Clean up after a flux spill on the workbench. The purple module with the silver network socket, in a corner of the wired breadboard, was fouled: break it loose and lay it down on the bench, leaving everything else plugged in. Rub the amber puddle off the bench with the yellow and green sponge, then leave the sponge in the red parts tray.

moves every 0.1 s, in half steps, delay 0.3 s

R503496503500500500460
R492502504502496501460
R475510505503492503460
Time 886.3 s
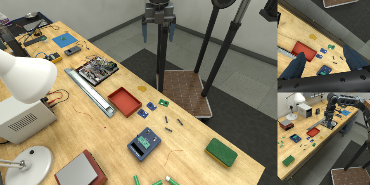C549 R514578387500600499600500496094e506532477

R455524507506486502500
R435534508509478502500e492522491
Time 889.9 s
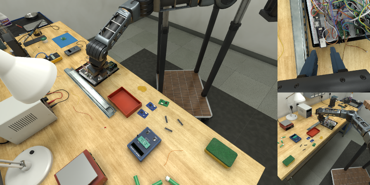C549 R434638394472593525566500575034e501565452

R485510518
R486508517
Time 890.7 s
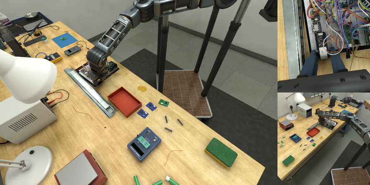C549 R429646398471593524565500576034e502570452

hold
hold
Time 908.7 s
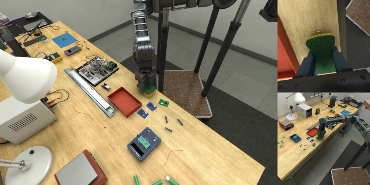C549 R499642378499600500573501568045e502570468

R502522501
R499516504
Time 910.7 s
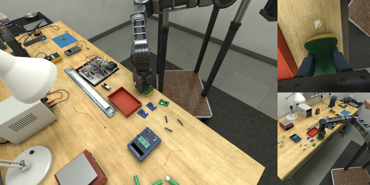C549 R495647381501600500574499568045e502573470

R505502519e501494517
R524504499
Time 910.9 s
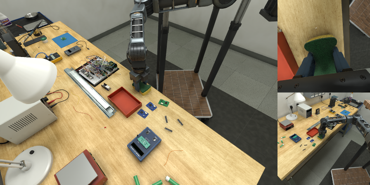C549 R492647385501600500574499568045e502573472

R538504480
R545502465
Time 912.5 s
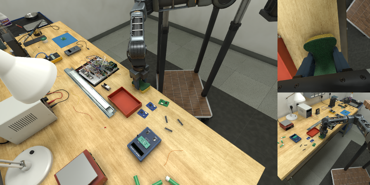C549 R493647387500600500574500567045e503572475

R499502486
R479502506
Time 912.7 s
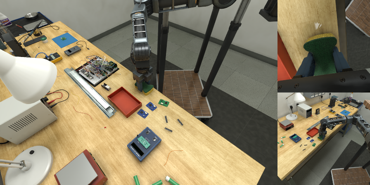C549 R498647381500600501574500567045e502573470

R465502526e502496523
R460502542e503492537
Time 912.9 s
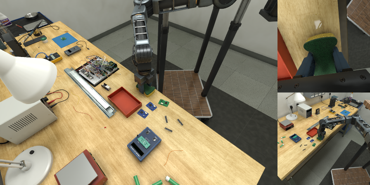C549 R498647379500600501574499568045e502573468

R466502547
R483502538
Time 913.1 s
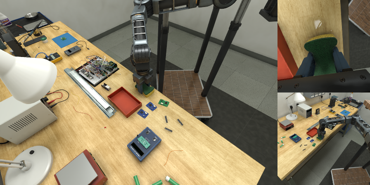C549 R496647380501600500573499568045e502573469

R506502521
R524502499
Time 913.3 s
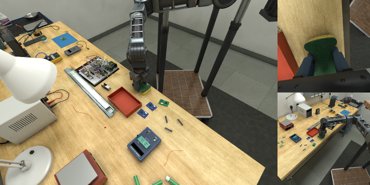C549 R492647384501600500574500568045e502572472

R538502480
R545502462
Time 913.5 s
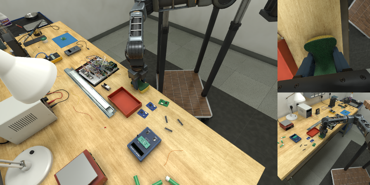C549 R490647387500600500574500568045e503572475

R536502457
R521502466
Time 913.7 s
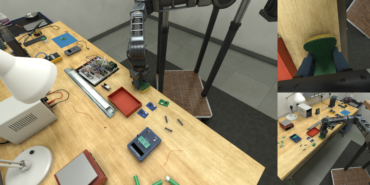C549 R493647386500600500574500567045e503572475

R512502479
hold
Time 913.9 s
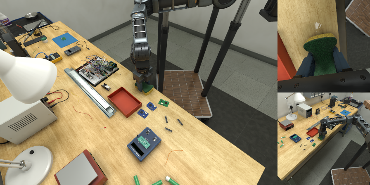C549 R497647382500600500574500567045e502573472

hold
hold
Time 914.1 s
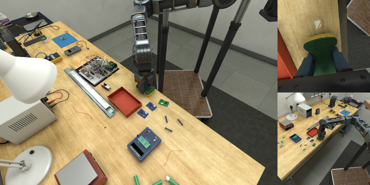C549 R499647379500600501574499568045e502573468

hold
hold
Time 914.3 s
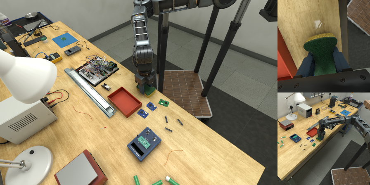C549 R499647379500600501574499568045e502573467

hold
hold
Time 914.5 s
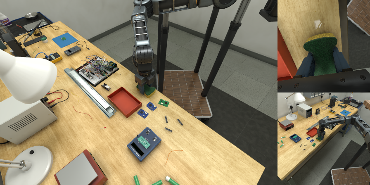C549 R499647379500600501574499568045e502573467

R504482498e499486502
R503458500e497472503
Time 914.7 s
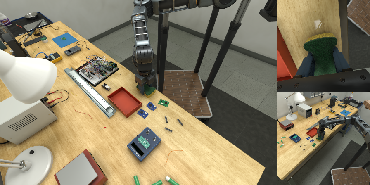C549 R499647379500600501574499568045e502573467

R498434499e497464503
R493420496e497460500
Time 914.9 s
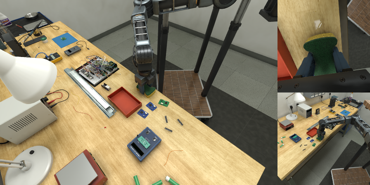C549 R499646378500600501574499568045e502572467

R474434484e497466485
R454458471e497482466
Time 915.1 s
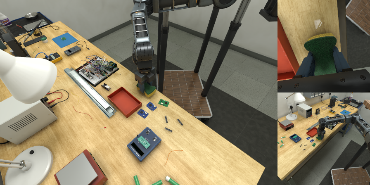C549 R499639378500600500574500568045e501568468

R434480457e497490448
R419494447e500500435
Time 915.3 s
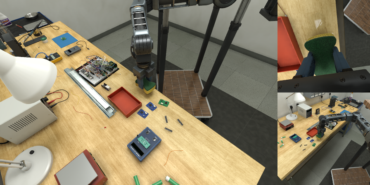C549 R497633377500600500574500568045e501566467

R416496445e502504423
R422498450e505502426
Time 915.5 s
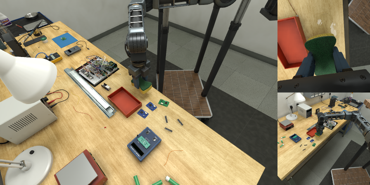C549 R491630373501600500574499568045e501564464

R438504461
R459496474
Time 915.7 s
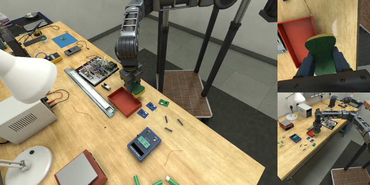C549 R482630367501600500574499568045e501564457

R481494489
hold
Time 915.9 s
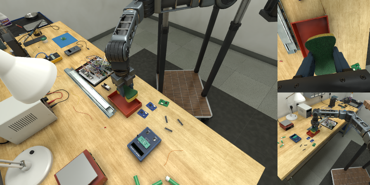C549 R474631361501600500574499568045e501564449

hold
hold
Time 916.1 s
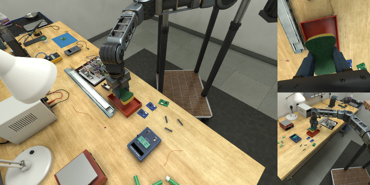C549 R470630359501600500574499568045e502565444

R503516503499500502500
R503536505
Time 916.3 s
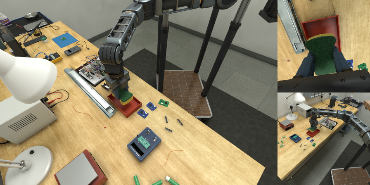C549 R470630359501600500574499568045e502565443

R505548507
R503548503e502524494
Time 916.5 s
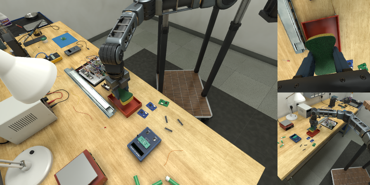C549 R470631359500600500574500568045e502565443

R503538503
R503526503499500502523
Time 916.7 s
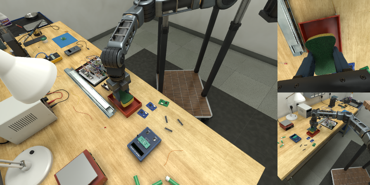C549 R470636359500600500574500568045e502567444

R503512503
R502500501500500500500
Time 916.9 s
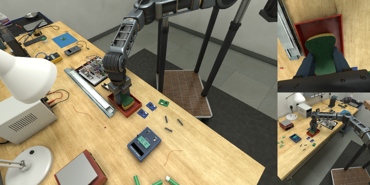C549 R470641359500600500574500568045e503570443

hold
hold
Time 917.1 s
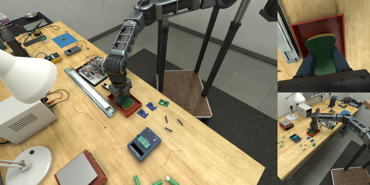C549 R470644360500600499574501568045e503572444

hold
hold
